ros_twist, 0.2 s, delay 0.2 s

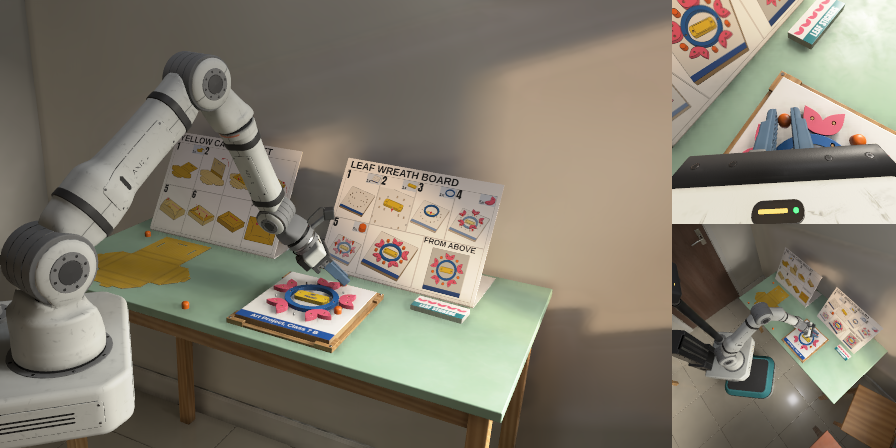R 649 263 841, 69 -10 -71, -14 -99 0, 16. Camera 174 -1041 1488, 31 89 -35, 95 -31 4

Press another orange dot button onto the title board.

twist: {linear: {x: -0.001, y: 0.001, z: -0.025}, angular: {x: 0.00, y: 0.00, z: 0.00}}
gripper: {position: 0.009}
